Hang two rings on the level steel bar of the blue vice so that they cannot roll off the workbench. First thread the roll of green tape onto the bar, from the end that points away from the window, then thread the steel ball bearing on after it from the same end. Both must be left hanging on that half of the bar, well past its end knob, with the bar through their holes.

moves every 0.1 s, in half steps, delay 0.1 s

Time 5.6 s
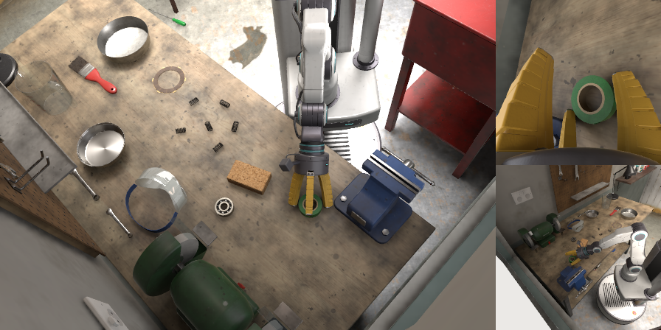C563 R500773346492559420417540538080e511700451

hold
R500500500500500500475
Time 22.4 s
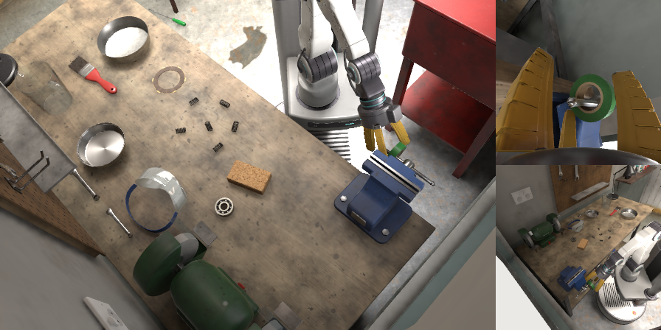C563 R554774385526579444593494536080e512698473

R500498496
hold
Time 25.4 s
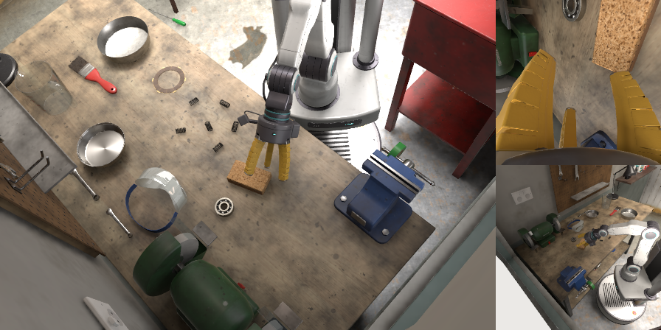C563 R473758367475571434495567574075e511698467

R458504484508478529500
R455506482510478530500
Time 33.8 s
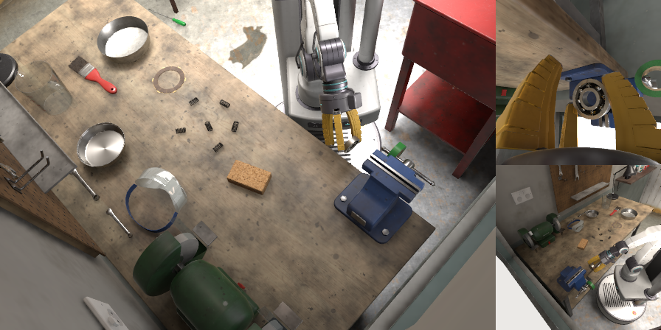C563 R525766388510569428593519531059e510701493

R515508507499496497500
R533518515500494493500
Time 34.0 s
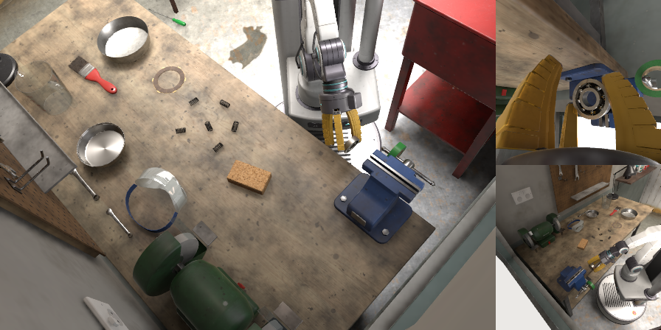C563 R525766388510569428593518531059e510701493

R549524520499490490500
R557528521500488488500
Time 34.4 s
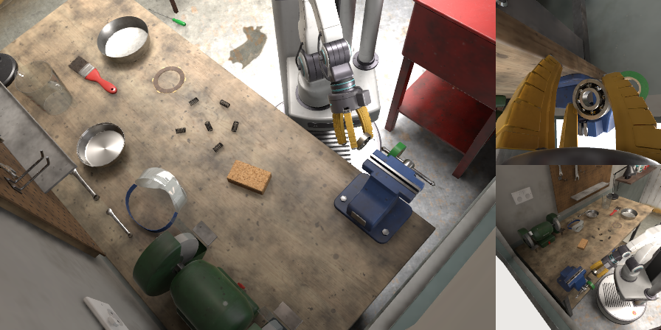C563 R535771392520568429592512537059e507701493

R539512493505498489500
R532508486505500491500
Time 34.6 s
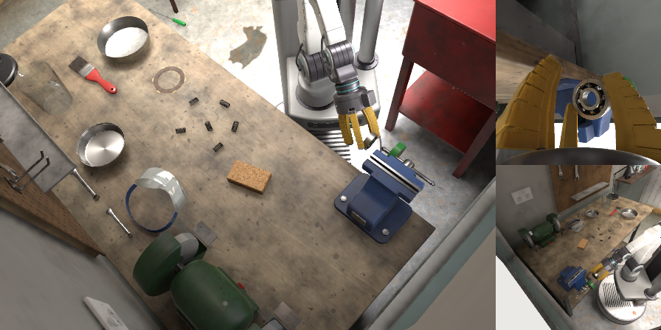C563 R539773392523568430592508539059e506700491

R524504484504500493500
R520502482503500495500
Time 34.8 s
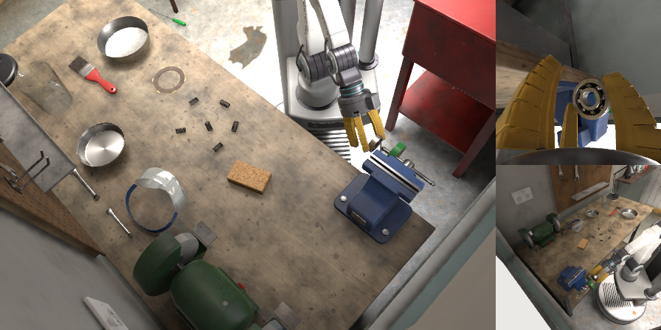C563 R542774391525569432592505539059e507699488

R518500483
R517498484502500497500
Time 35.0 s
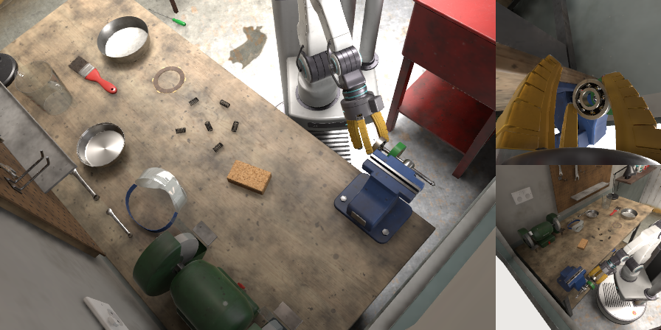C563 R544774389526569432592503539059e508699485

R517500484502500497500
R516500482502500497500
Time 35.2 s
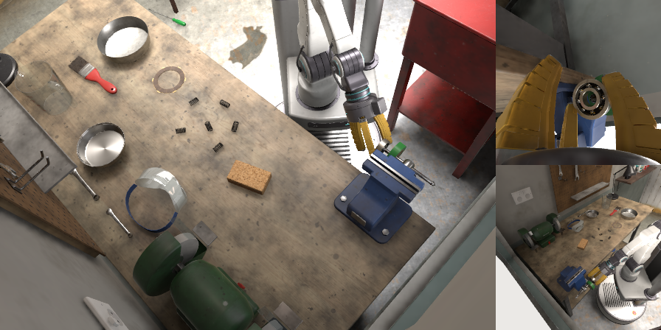C563 R546774388527569433592502538059e508698482

R516500482
R515500483501500498500
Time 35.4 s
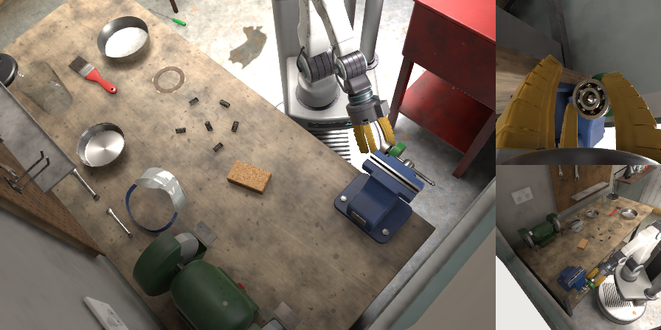C563 R548774386527570433592501539059e509698480

R514500485502500497500
R513500487
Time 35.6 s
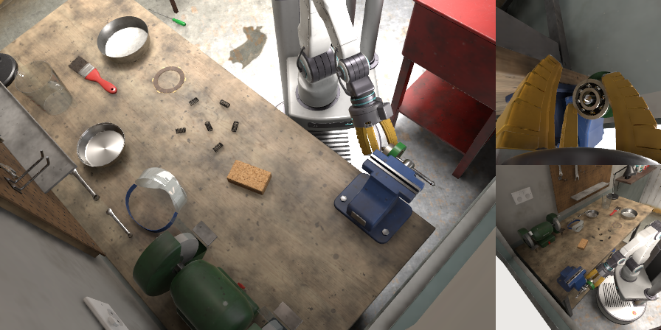C563 R550774384528570434592500539059e510698477

R510502487
R508504491
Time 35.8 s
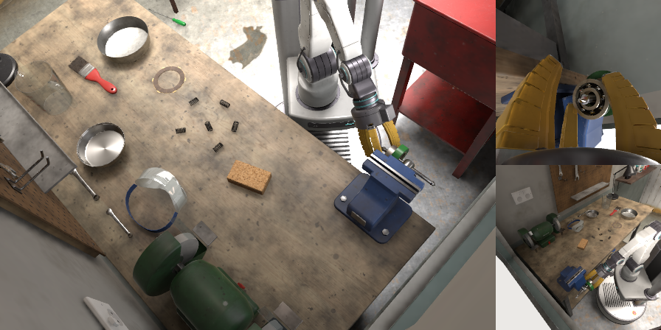C563 R551774383528570434592499539059e511698475

hold
hold
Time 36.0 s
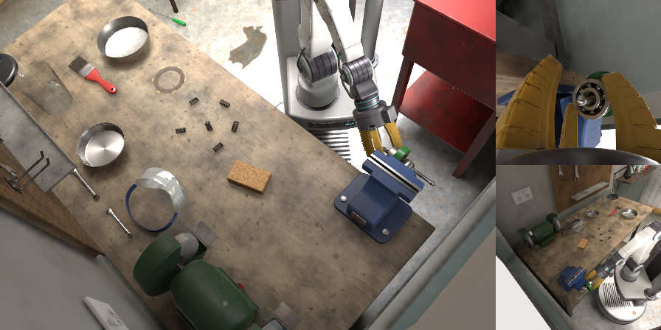C563 R552775382529570434592499539059e512698474

hold
hold
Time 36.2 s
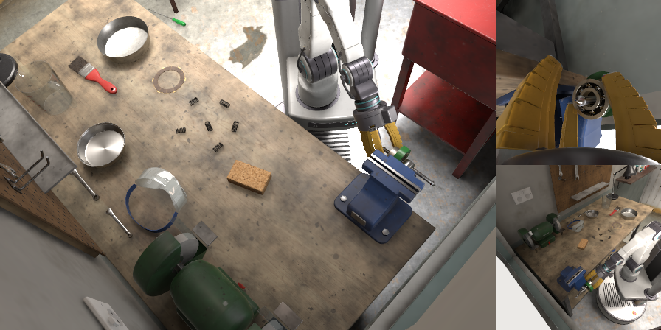C563 R552775382529570434592499539059e512698474

hold
R497500498
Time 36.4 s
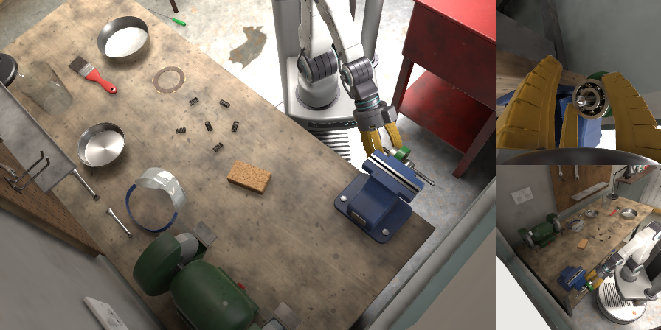C563 R552775382529570434592499539059e512698474

hold
hold
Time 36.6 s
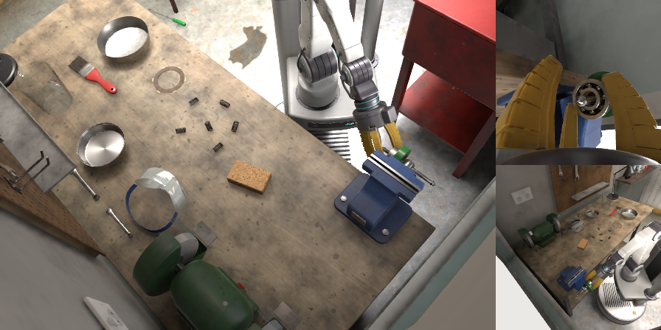C563 R552775382529570434592499539059e512698474

R498500499
hold
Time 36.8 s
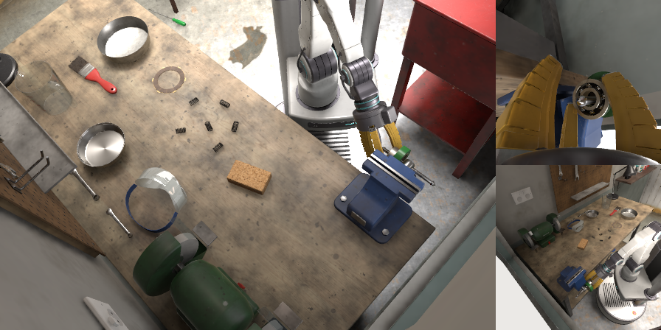C563 R552775382528570434592499539059e512698474

R498500499500500500510
R498500499500500500508
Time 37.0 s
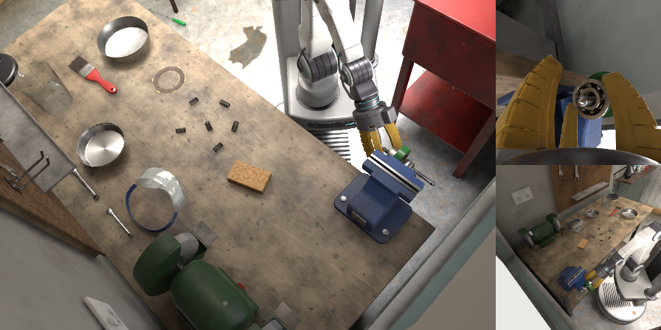C563 R552775382528570434592499539059e512698474

hold
hold
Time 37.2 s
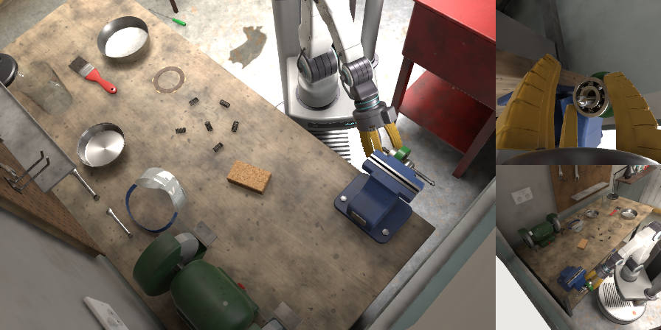C563 R552775382528570434592499539067e512698474

R497498501
R494490510
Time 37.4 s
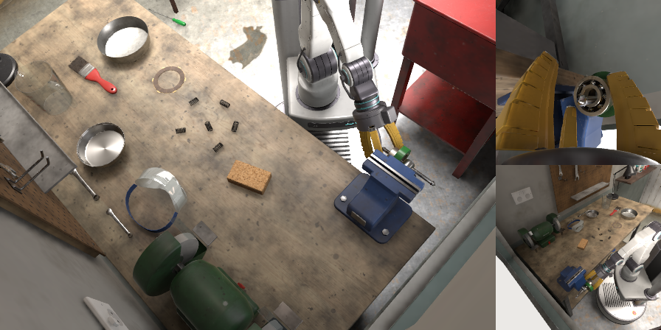C563 R552775382528570434592499539069e512698474

R486480522501498503500
R480470532
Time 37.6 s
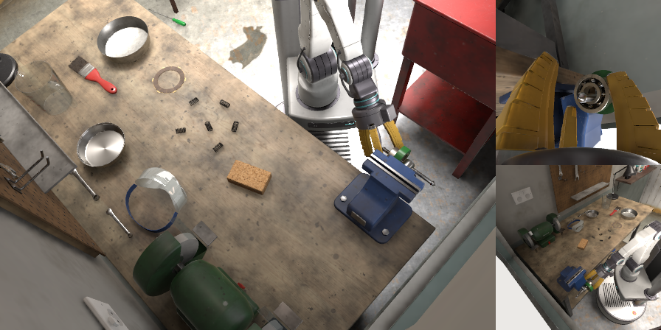C563 R551773383528570434592499539069e511698475

R477464538498498503500
R476460535500498504500
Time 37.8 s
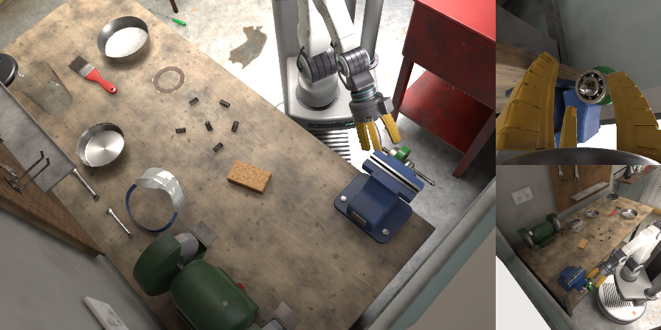C563 R549770387528570434592500540069e509698481

R474456527504500505500
R470444515509502508500
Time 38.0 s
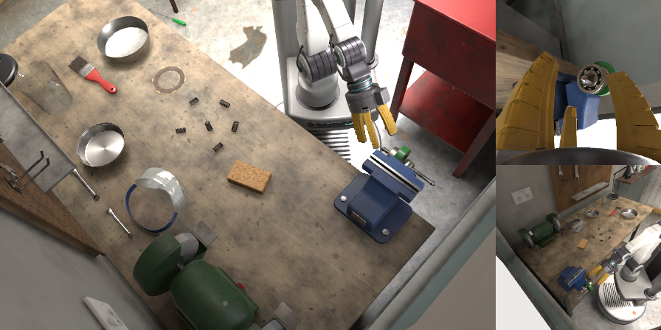C563 R547765391527570435591502540069e506699487

R464432506514504511500
R464428501517506510500
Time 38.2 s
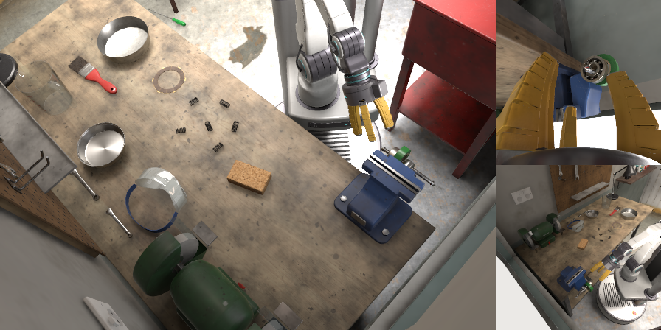C563 R543759393524574437592504540069e505700491

R465432500516508508500
R471446498513506506500
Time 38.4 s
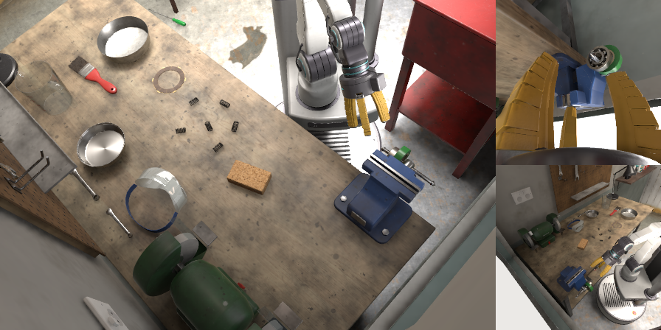C563 R540751393520578441593504538069e505700492

R477464495509504505500
R486482496
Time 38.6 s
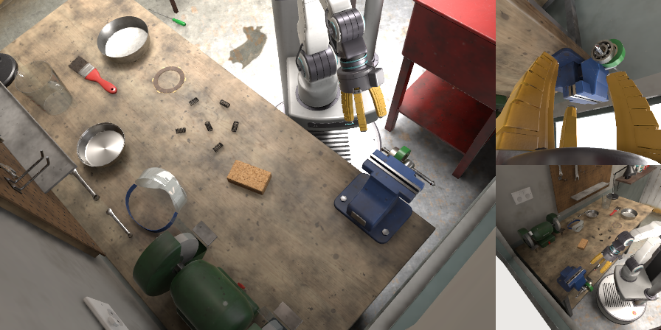C563 R537745393517581444593505536069e507700491

R493494496
hold
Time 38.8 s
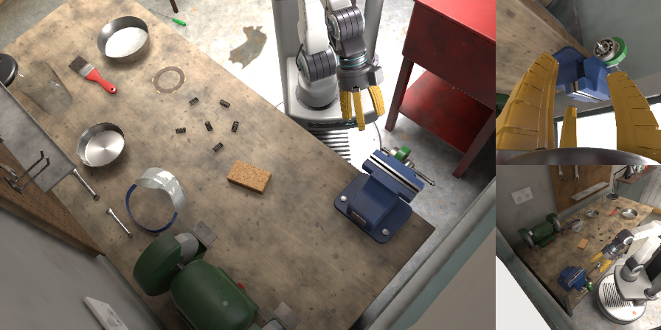C563 R536744393516582445593505536069e507700490

hold
hold
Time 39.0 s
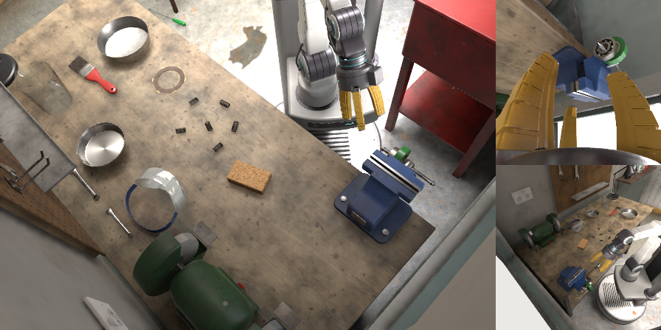C563 R536744393516582445593505536069e507700490

hold
hold
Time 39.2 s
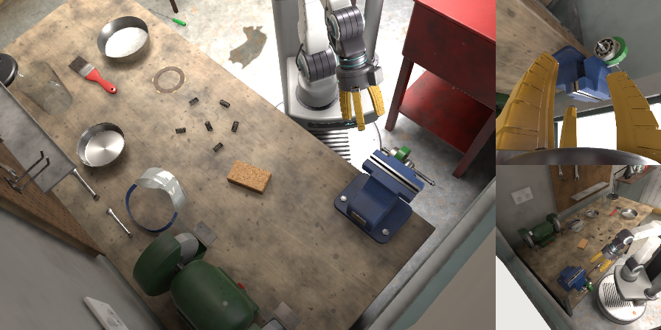C563 R536744393516582445593505536069e507700490

hold
hold
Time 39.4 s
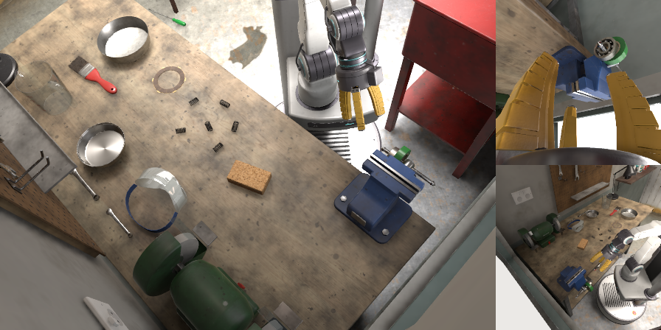C563 R536744393516582445593505536069e507700490

hold
hold
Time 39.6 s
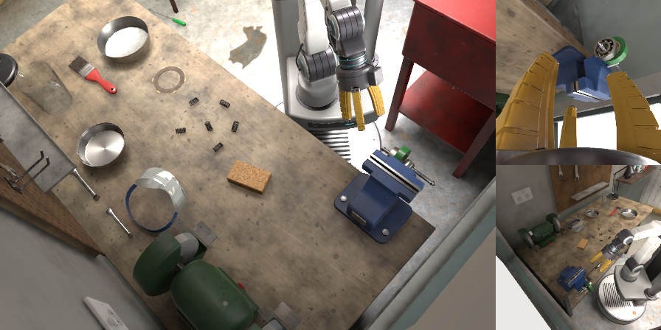C563 R536744393516582445593505536069e507700490

hold
hold
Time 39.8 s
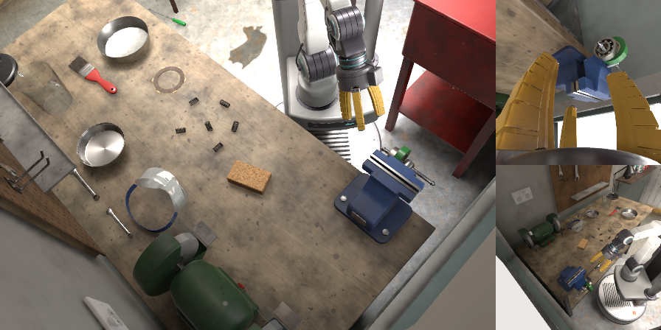C563 R536744393516582445593505536069e507700490

hold
hold
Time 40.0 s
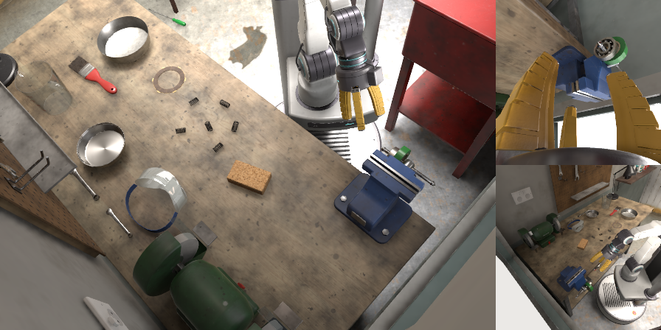C563 R536744393516582445593505536069e507700490

hold
hold
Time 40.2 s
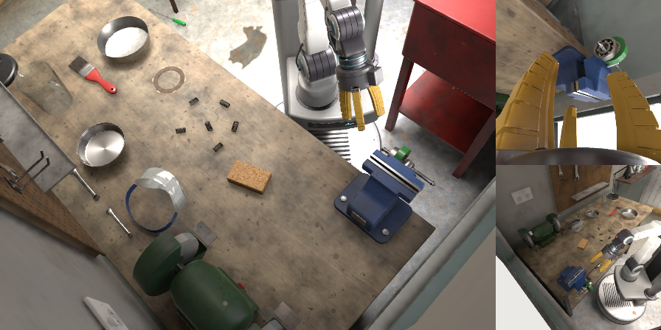C563 R536744393516582445593505536069e507700490

done
